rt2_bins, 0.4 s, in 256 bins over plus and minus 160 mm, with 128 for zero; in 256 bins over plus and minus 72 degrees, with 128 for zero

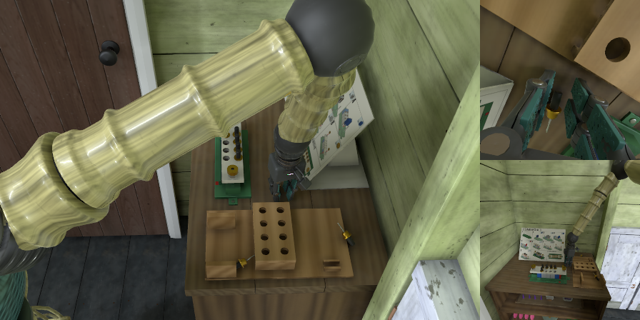R 619 -505 858, 8 6 -100, -58 82 1, 25. Base. Camera -162 -662 1852, 63 22 -74, 33 -94 0

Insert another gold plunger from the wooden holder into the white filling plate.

0 129 129 114 128 128 128 198 128 128 128
